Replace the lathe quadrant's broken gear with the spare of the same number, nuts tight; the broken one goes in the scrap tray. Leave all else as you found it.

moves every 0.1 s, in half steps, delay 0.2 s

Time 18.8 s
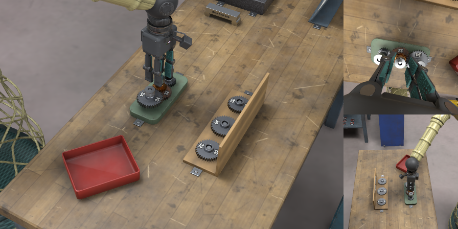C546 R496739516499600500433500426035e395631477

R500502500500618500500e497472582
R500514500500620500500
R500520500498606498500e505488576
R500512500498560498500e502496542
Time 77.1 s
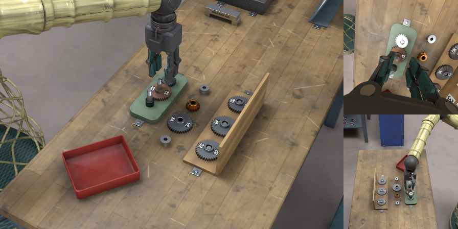C546 R498736515501600500588499452038e399654452

hold
hold
R500520502
R500544502
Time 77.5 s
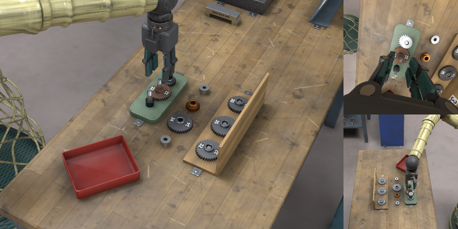C546 R496736515500600500588500452038e398654452

R500558500e514524496
R500554500e514526494
R498544500e512522496
R500534500e508514498
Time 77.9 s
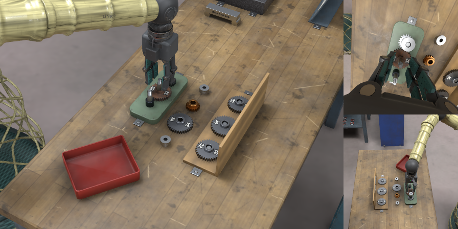C546 R497745516500600500588500452038e400657451

R500522502e506510500
R500510500500500500462e502504500
Re500500500
hold
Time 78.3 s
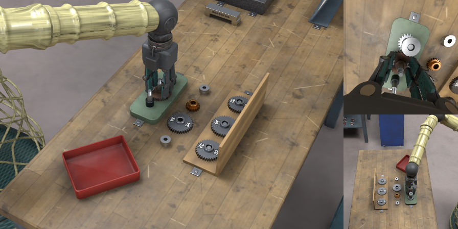C546 R497751516500600500588500452038e402660451

hold
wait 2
R500488500
R500472500
R500450502e490482502
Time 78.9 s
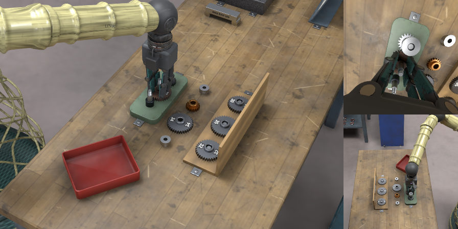C546 R497751516500600500588500452023e402660451

R500436502498502500500e488478502
R500430500498506500500
R496430492500510500500
R476446456500522500500
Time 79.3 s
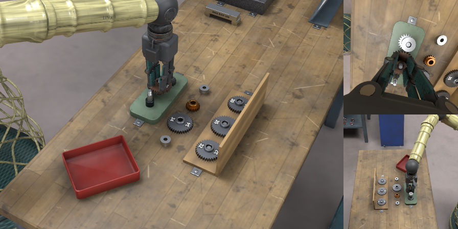C546 R497742516500600500587500451023e400657451

R457464416500534500500e434472448
R443482394502540500500e422482431
R439492388500540500500e418486431
R439498388498538502500e418488435
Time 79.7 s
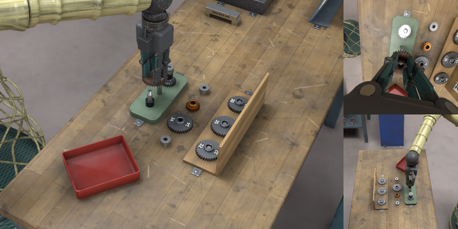C546 R492731507500600499579499438023e391649447

R439498388500538502500e418490439
R439498386500538500500e416492443
R439498386500538500500e416496447
R441502390498540502500e420498451
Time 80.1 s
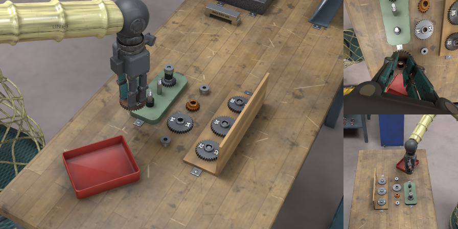C546 R479730483500600500558500418023e373647432

R445510396498540502500e428502458
R459524422498534500500e448506470
R472536450500528500500
R486544474500522502500
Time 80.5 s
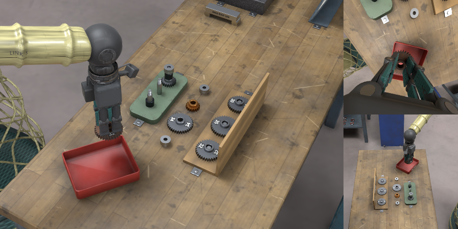C546 R466732459500600500531500405023e356647422

R494544488498518500500
R498528496498510500500
R498510500500504500500
hold
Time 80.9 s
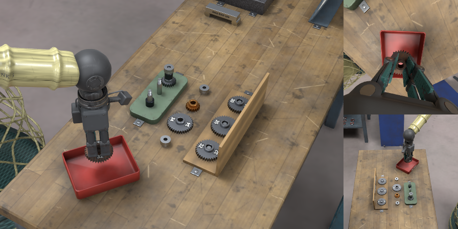C546 R462741451500600500514500401023e352649419

hold
R500522500e506512494
R500546500e514522492
R500552500e514522492
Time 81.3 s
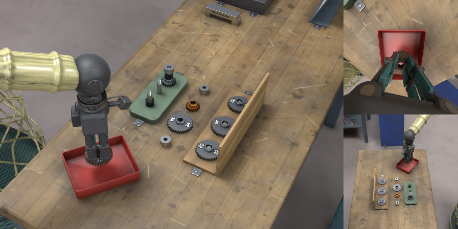C546 R461742451500600500512500401023e352649419

R502540500
R500528502
R498518502
R500510502
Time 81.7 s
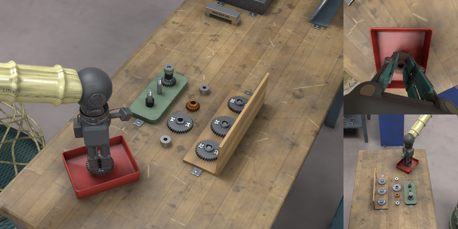C546 R462752451500600500512500401023e355653417

hold
hold
hold
R498498500500500500515
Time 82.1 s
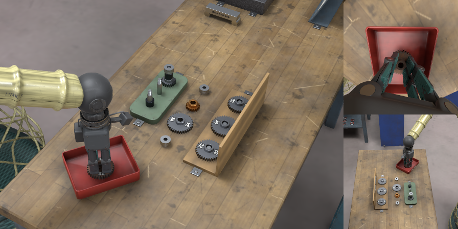C546 R462755451500600500512500401023e356654417

R500492500
R504458502500510500500
R518426508500522500500e498468520
R558434524498532500500e540472538
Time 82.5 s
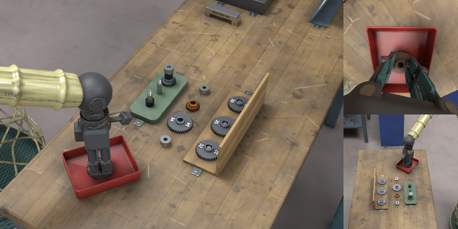C546 R462754451500600500512500401038e356654417

R600466537498536500500e588488559
R628492547500536500500e612500571
R630500549500534500500e615512575
R626498547500534498500e613520575
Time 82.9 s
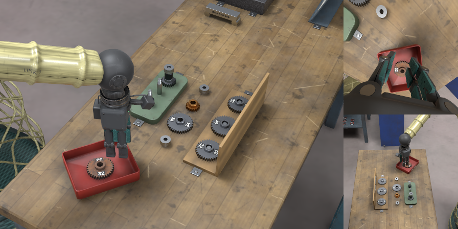C546 R477742456500600500488500401038e364648425

R628502547498534498500e609528579
R632504541498534498500
R630506533500532498500
R618508507500520498500
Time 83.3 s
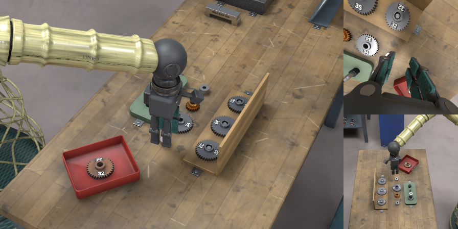C546 R504742466499600500463499407038e388652441

R598512485e574570550
R558510482
hold
hold
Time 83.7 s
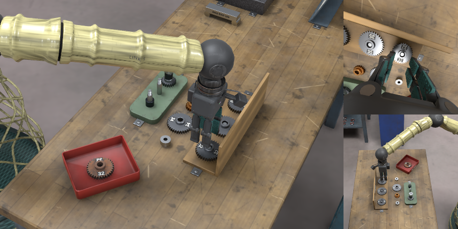C546 R527744466499600501452500412038e409665457

hold
hold
hold
R500500500
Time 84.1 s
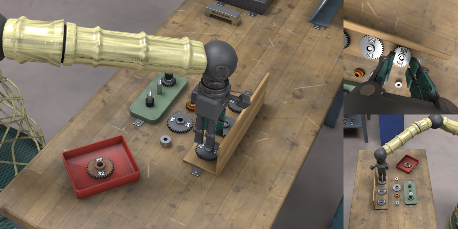C546 R528744466499600500453500412038e410667458

R502500498
hold
hold
hold
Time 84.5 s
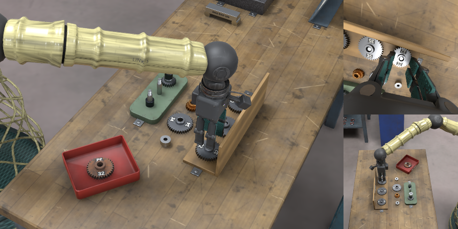C546 R528744466500600500453500412038e410667458

R500518500
R502538496
R502544496
R500532498
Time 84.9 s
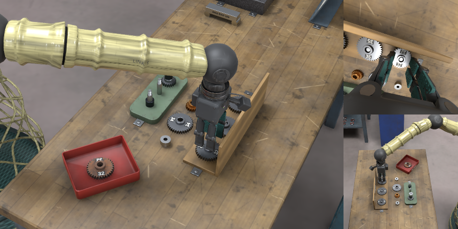C546 R528747465500600500453500412038e411668457

R498516502
R498506502500500498462
R500500500
hold
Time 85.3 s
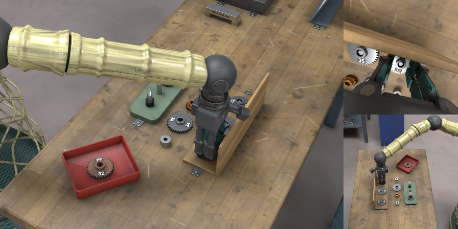C546 R528753465500600500453500412038e412671457

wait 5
R500496502
hold
hold
hold
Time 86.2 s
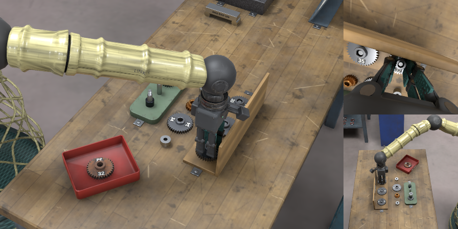C546 R528753465500600500453500412023e411670457

R498482500
R498460500498498500500
R498430504498482500500e492478502
R492410514500462502500e486474500
R472412544500436502500e474458494
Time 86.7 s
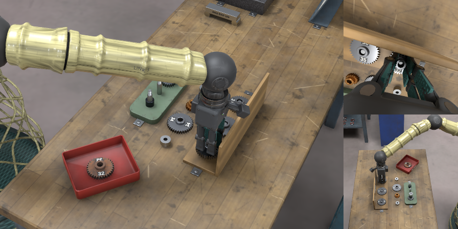C546 R528749465500600500453500412023e411668457

R451428578500416502500
R435456604500416500500
R427484616502422502500e464460484
R423500619502426502500e472474484
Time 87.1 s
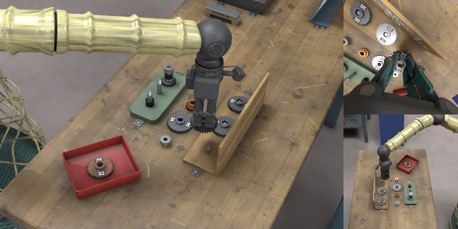C546 R523732474500600499495499400023e405660456

R423502617502426502500e478480488
R425498617502428502500e484482496
R429502610502432502500e492490498
R451522576502442502500e502508494
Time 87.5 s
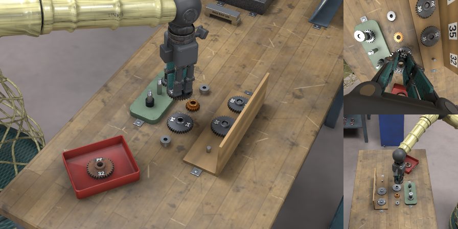C546 R507730499501600499550499413023e398652453

R474538538500456502500e510522492
R490532514502476502500
hold
hold
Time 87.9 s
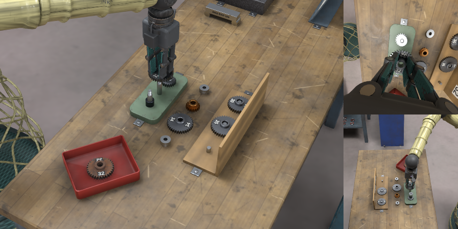C546 R497734515500600499581499442023e398653452

hold
hold
R502504500
R500508502
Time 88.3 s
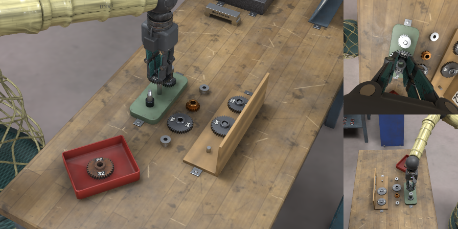C546 R496736516500600500583500445023e398654452

R500510502
R500510500
R500510500
R498510500
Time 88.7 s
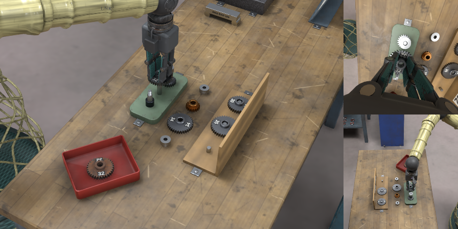C546 R497737516500600500583500444023e399654452

R498510500
R500510500
R500510500
R500510500
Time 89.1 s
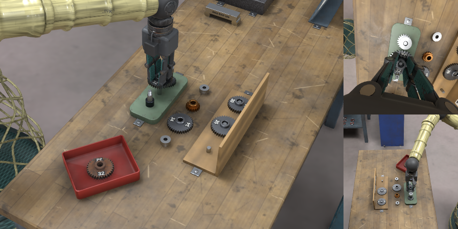C546 R497740516500600500583500444023e399655452

R498510502
R500512502
R500512502
R500508502
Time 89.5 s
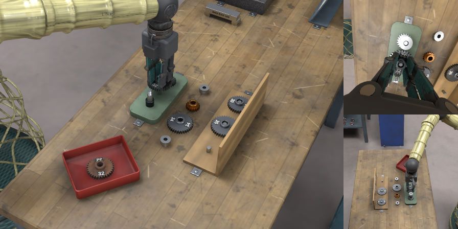C546 R496742515500600500583500444023e400656452

R500508502
R500510502
R500510502
R500510502e504510496
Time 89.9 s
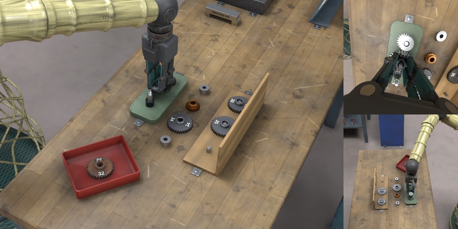C546 R496745515500600500583500444023e400657452

R500510502e504510496
R500510502e504508498
R500510502
R500510502
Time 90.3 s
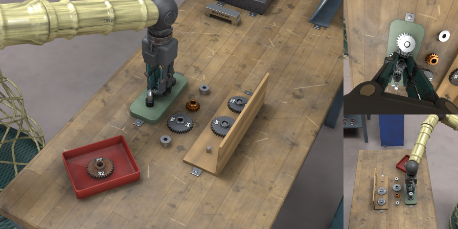C546 R496747515500600500583500444023e401658451

R500510502
R500510502
R500510502
R500510502
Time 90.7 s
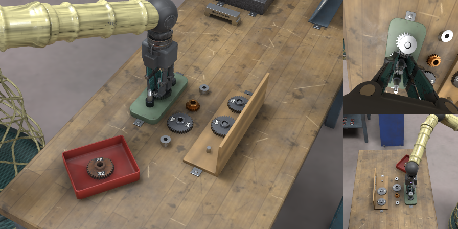C546 R496750515500600500583500444023e402659451

hold
R500498502
hold
hold
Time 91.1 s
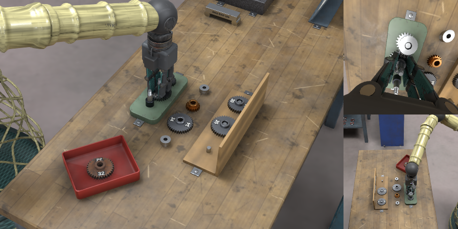C546 R496751515500600500583500444023e402660451

hold
hold
hold
R500500502500500500515
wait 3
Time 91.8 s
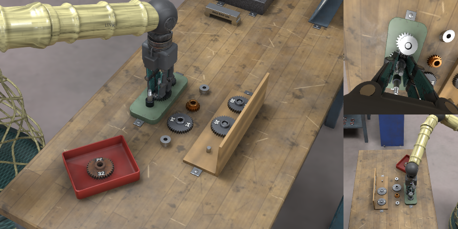C546 R496751515500600500583500444024e402659451

R500492500
R500456500500498500500
R504422494500496500500e482472502
R522420462500494500500e484484494
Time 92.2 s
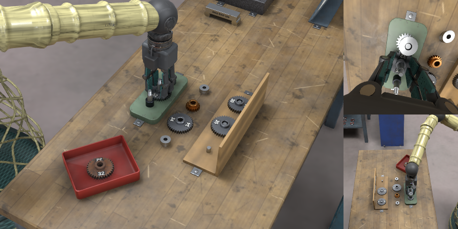C546 R497750516500600500583500444038e402659451

R542446426500494500500e494506486
R561482400500494500500e504526480
R563514396500494500500e514542480
R545552424498494500500e518548484
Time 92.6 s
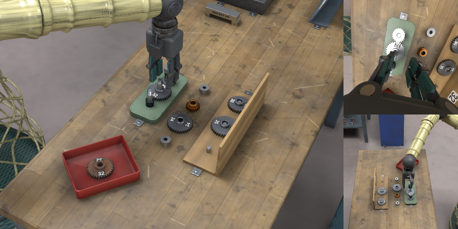C546 R501736508500600500585500448038e399656450

R522576458498496500500e516544488
R508556484
R502520496
hold
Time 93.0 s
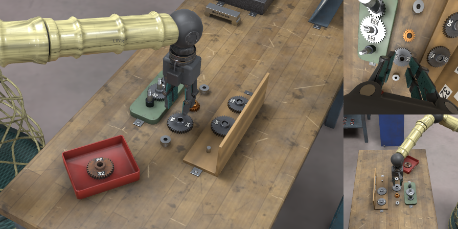C546 R510745492499600500587501451038e402666447

hold
hold
hold
R500518500
